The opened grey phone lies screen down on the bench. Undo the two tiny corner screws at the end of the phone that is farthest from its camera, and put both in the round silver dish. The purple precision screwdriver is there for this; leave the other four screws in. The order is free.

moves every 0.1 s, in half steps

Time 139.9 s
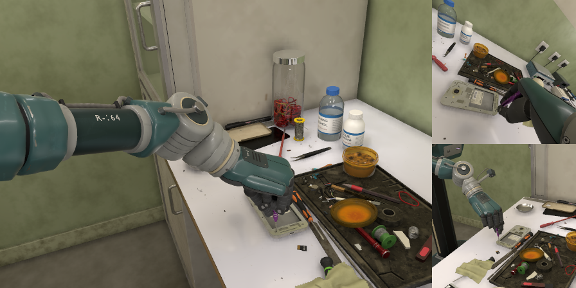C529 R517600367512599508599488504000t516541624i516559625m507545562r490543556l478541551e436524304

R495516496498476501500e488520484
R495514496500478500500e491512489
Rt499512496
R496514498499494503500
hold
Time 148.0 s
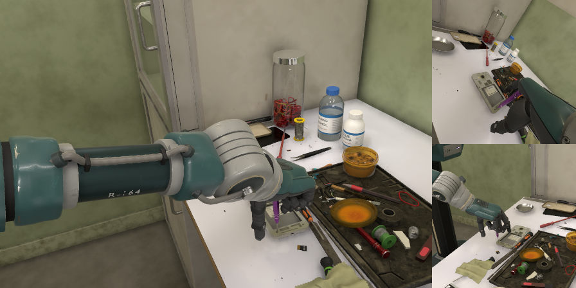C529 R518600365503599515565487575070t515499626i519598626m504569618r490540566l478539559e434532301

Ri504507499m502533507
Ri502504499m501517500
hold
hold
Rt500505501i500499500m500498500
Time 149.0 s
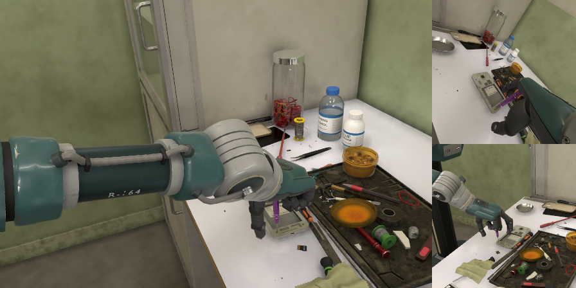C529 R518600365503599515565487575069t515507624i524592625m506589625r490540566l478539559e434532301

Rt500514500i500488500m500488500
Rt500512500i500487500m500488500
Rt500509500i500488500m500488500
Rt500509500i500488500m500489500
Rt500507500i500488500m500496500
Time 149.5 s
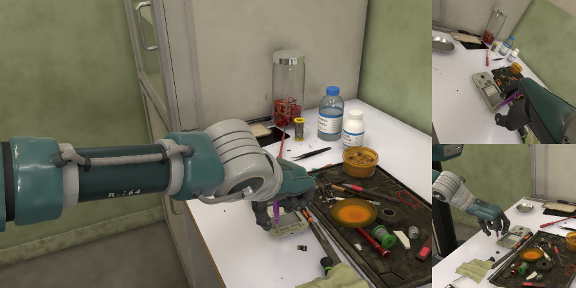C529 R518600365503599515565487575032t515524625i524573625m506570625r490540566l478539559e434532301

Rt500503500i500495500m500495500
Rt500502500i500495500
Rt501503499i500499500m500498500
Rt501500500
Rt500502500i500499500m500499500
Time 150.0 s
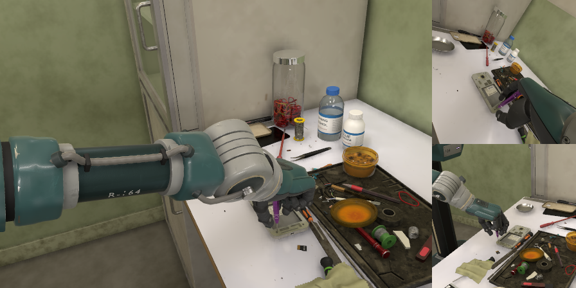C529 R518600365503599515565487575021t515529624i524566625m506566625r490540566l478539559e434532301

Rt500507498i499496499m500496499r500501498l501500499
Rt499500500i499500500m500501500r500501500l501500500
Ri500500501m500500501r500500501
Rt500496501i501501501m500501501
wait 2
Rt500504500i500494500m500495500
R493516500t500505500i500493500m500494500
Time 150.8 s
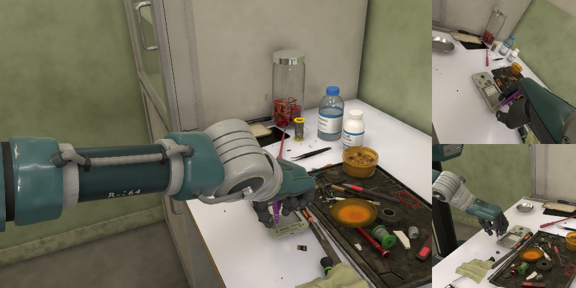C529 R518600365503599515565487575018t515530624i524563626m506563626r490540566l479539559e434532301

Rt500505500i500493499m500494499
Rt500504500i500493499m500494499
Rt500504500i500494500m500495500
Rt500504500i499500500m500501500
Rt500504500m500501500
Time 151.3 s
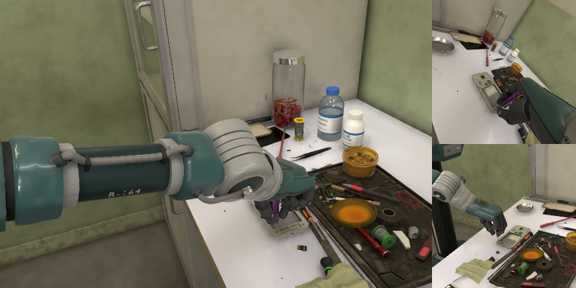C529 R518600365503599515565487575004t515537624i524555626m506557626r490540566l479539559e434532301

Rt500505500
R494516499t500505500
Rt500503499i500496499m500498499r500500499l500500499
R496514500i500495499m500497499r500500497l500500498
R496508500t500504498i499494499m500496499l500500497
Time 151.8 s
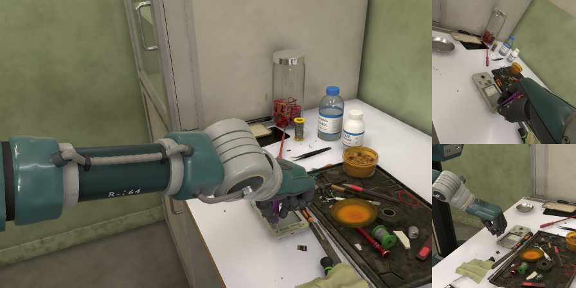C529 R518600365502599515565487575001t515540624i524556626m506557625r490540564l479539558e434532301

R496502500r500500497
R496498498i499497499l500501498
R496492498
R497488499r500501498
R497486502
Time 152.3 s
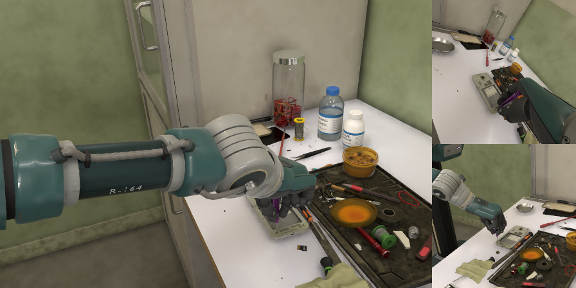C529 R518599364502599514565488575001t515540624i524555626m506556626r490540562l479540555e434531301

hold
hold
hold
R496498500500520500500
R495498503502540499500
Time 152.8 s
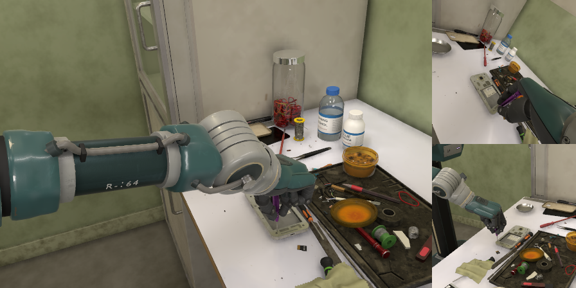C529 R518598364503599514571489569001t515540624i524555626m506556626r490541561l479540555e433530300

R493498504501550497500e491466494
R493498504499548498500e496472498
R496498505500546500500e496486498
R495500503500548500500
R496500505500554500500
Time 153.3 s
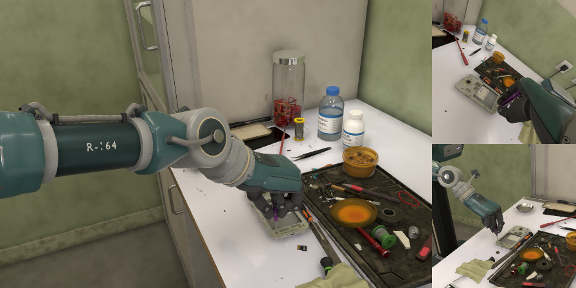C529 R517598365508599511593488535001t515540624i524555626m506556626r490541561l479540555e432525299

R496498505500562500500
R497498507502570499500
R500496507501582497500e535500537
R501498509501594497500
R501496509500602500500
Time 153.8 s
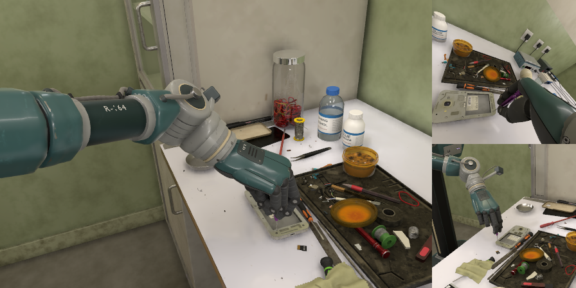C529 R517598366515599504594487468001t515540624i524555626m506556626r490541561l479540555e439526306

R501498509500606500500e568500597
R501500506500606500500e565500608
R501500506500606500500
R501500506501606502500
R501498506501608502500
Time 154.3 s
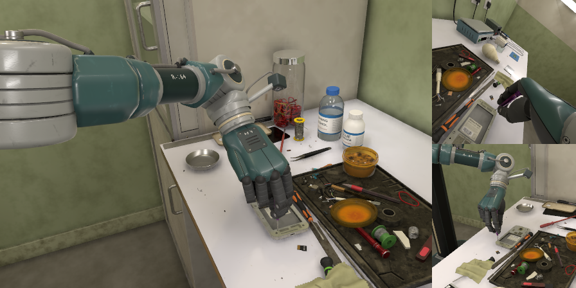C529 R519598367512599491532488406001t515540624i524555626m506556626r490541561l479540555e453528331

R502498503501604502500e534532614
R502498503501600502500
R503498501501588502500
R500500500501572502500
R499500498500550500500t502505499i499497499
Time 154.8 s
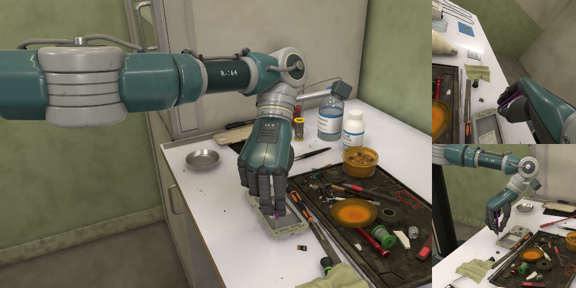C529 R520598367501599486458488410001t515540624i524555626m506556626r490541561l479540555e458536357

R497498499499524498500
hold
hold
hold
R497502499500500500500
R494506499t500504498
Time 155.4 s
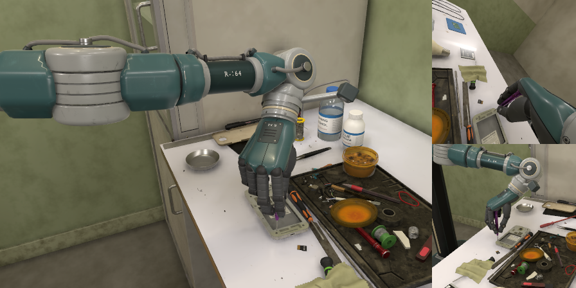C529 R520598367501599485453487413000t516540625i524555626m506556625r490541561l479540555e458538361

R494508499
R494504499
R496502500
R496502500
hold
R496502500
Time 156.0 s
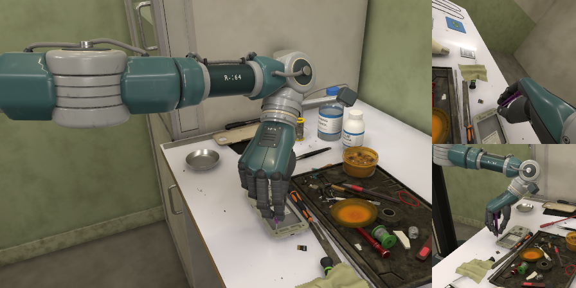C529 R519600366501599485453487413001t516540624i524555626m506555625r490541561l479540555e458538361

hold
hold
R497502502500490500500
R497504502500480500500
R497502502500476500500e501490476
R496502500500476500500
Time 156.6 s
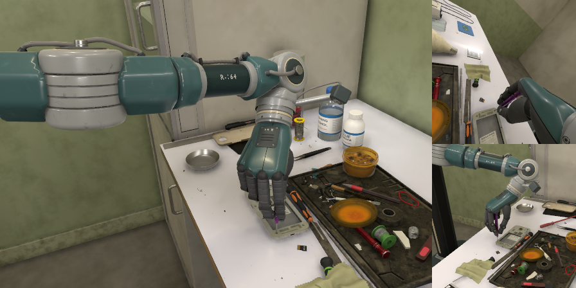C529 R519600367503599485463487408000t516540624i524555626m506555625r490541561l479540555e458537357

R497502502500484500500
hold
hold
R496506500
R496510500
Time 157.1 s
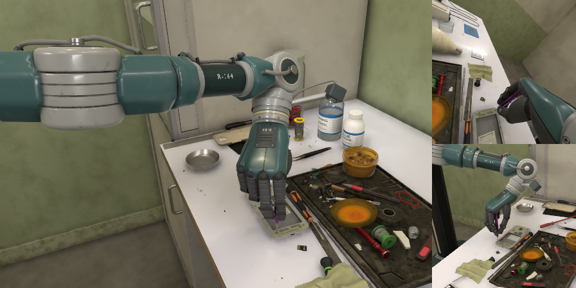C529 R519600366503599486468487406000t516540624i524555626m506555625r490541561l479540555e458536354

R494514499
R494518499
R494522499
R496524500
R496526500
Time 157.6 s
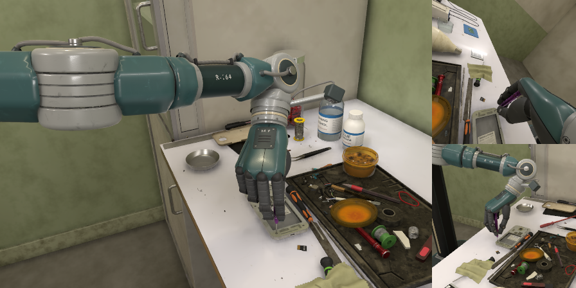C529 R519600366504599485468487406000t516540624i523555626m506554625r490541561l479540555e458536354

hold
hold
hold
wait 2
R496524500501496502500
R498524501501494502500
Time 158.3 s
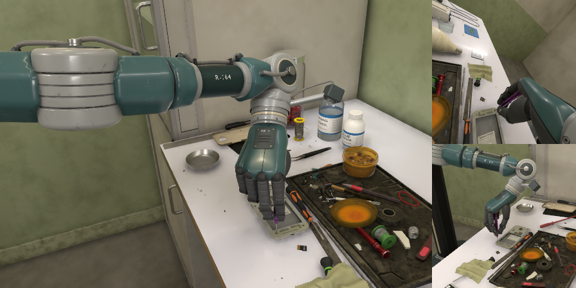C529 R519600366504599486469487406000t516540624i524555626m506554625r490541561l479540555e458537354

R496524500501484502500
R496524500501474502500
R494524499501466502500
R496524500501462502500
R493526500499460503500e495494463
